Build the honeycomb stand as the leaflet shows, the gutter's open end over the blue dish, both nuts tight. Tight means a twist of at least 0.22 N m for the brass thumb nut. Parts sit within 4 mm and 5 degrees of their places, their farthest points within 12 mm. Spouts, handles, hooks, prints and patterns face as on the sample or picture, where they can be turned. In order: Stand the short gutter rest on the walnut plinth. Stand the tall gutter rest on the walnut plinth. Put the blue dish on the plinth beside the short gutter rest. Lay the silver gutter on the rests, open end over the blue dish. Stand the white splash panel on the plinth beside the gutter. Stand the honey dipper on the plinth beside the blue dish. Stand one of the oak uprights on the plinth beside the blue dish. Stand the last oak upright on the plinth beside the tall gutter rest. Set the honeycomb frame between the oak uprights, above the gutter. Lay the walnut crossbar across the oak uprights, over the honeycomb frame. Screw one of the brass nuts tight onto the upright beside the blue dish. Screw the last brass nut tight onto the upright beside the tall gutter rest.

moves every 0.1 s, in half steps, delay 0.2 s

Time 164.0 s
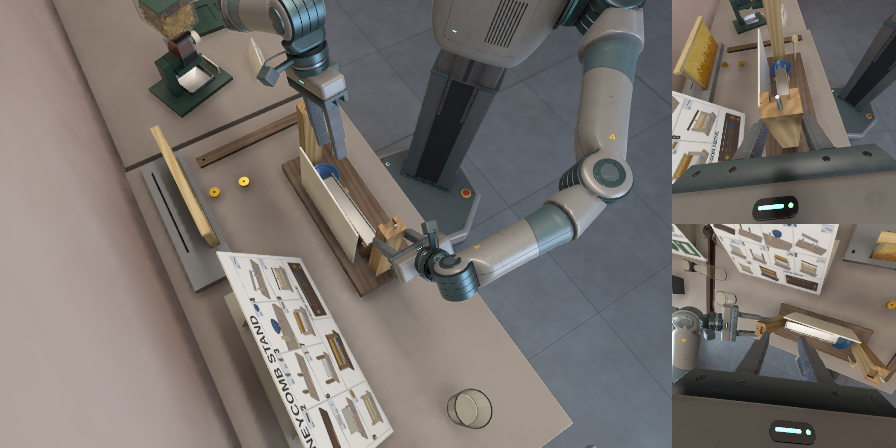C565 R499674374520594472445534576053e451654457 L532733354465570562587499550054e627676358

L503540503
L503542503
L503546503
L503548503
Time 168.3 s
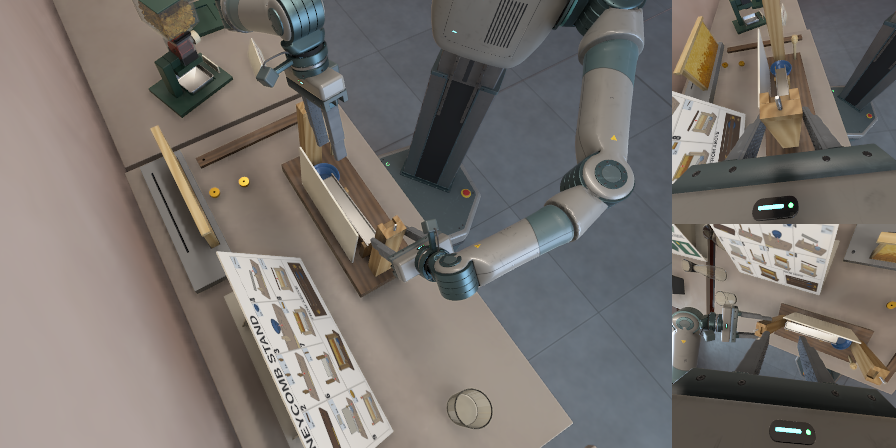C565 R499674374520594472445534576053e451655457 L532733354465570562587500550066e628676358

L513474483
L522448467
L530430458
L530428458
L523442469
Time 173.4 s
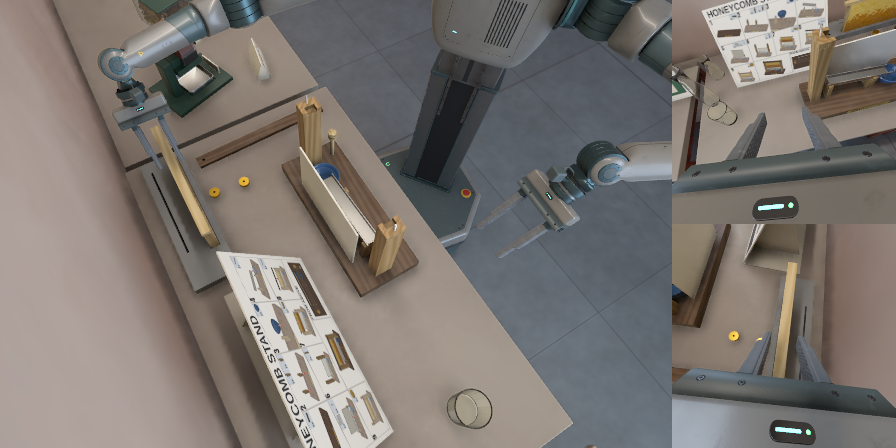C565 R389743411527584453413500450047e441683493 L587720344438572469460505591066e714658372

hold
L502500499
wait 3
R506504498
R509514495
R512530487
R517544481
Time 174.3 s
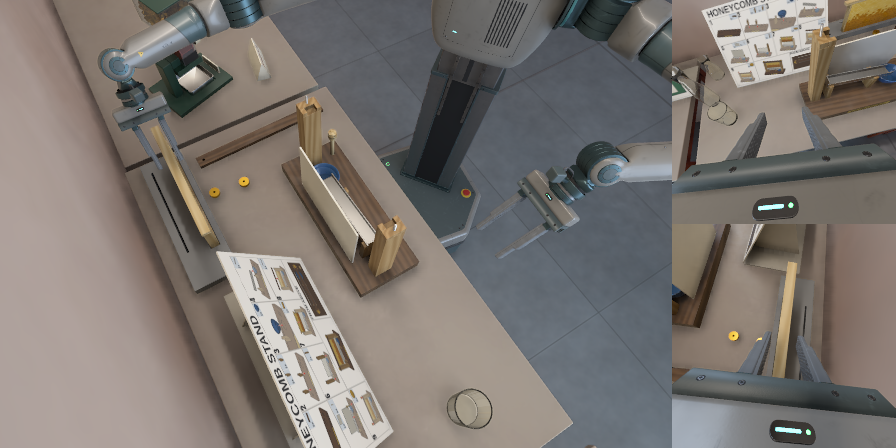C565 R390744411527584453413500450047e441683493 L587720344438572469460505591066e713658371

R518550479
R518550479
R514538485
R513528489
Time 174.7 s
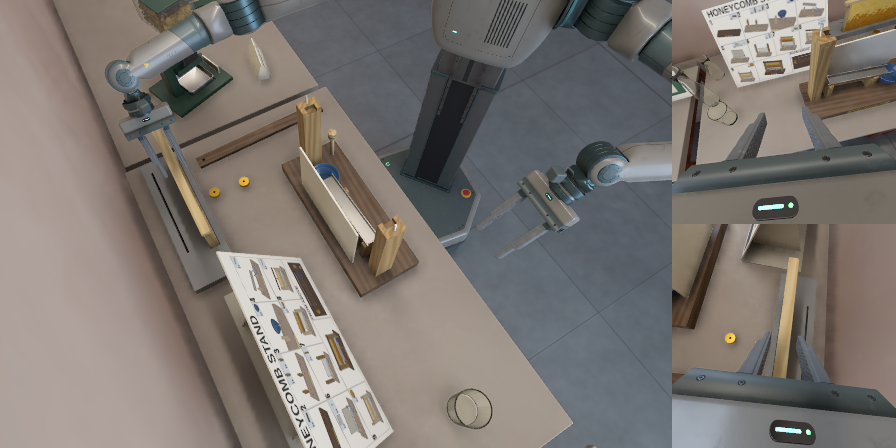C565 R392752407527584453413500450047e442686490 L587720343438572469460505591066e713658371

hold
hold
hold
R503498501500500500472
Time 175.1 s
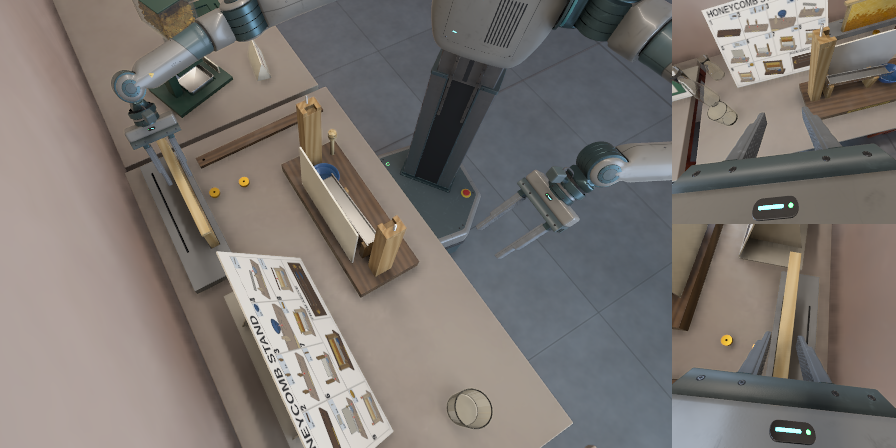C565 R393756406527584453413500450047e443688488 L587720344438572469460505591066e713658371

hold
hold
hold
hold
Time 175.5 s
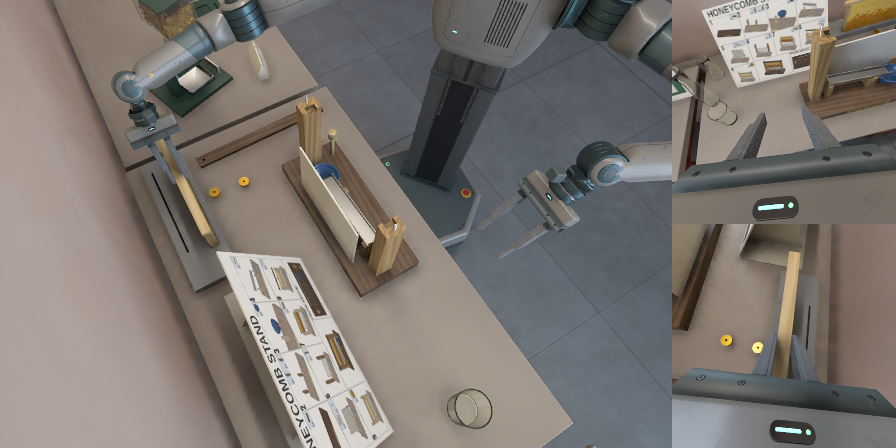C565 R393756406527584453413500450025e443688488 L587720344438572469460505591066e714658371

R504496501498500501493
R504496501498500501504
hold
hold
hold
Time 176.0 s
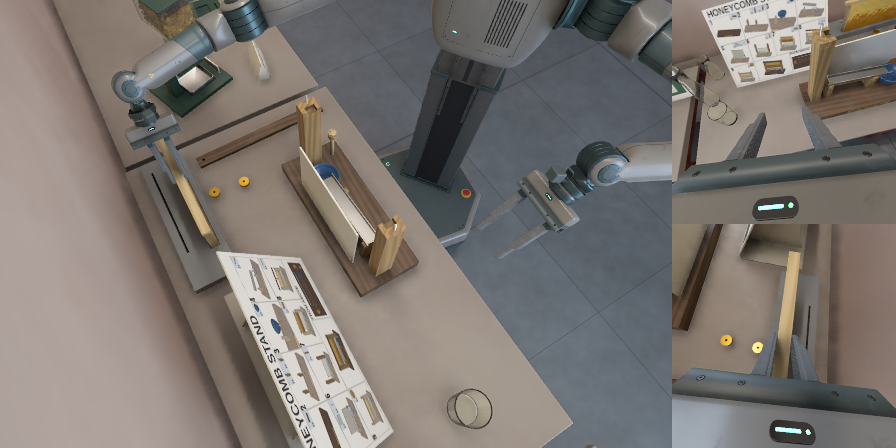C565 R393756406527584453413500450025e443688488 L587720344438572469460505591066e713658371

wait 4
R504496499
hold
hold
hold
R504490501
R504484501
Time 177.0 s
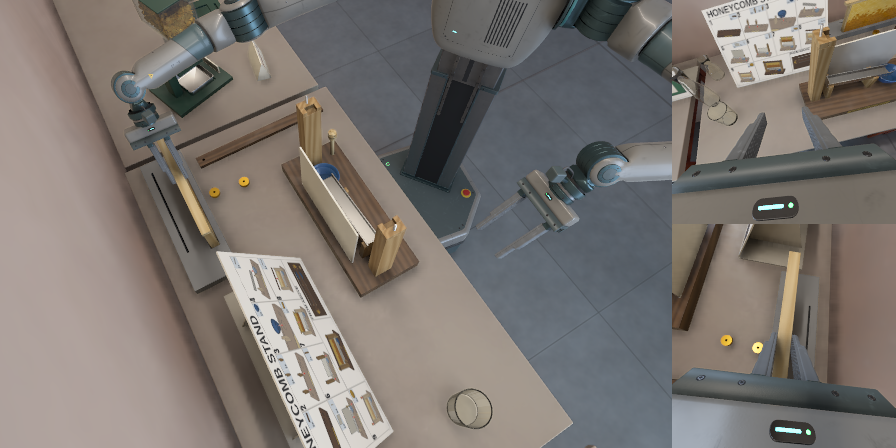C565 R393756406527584453413500450025e443688487 L587720344438572469460505591066e713658371

R504470501
R503452501
R503432503
R506416504
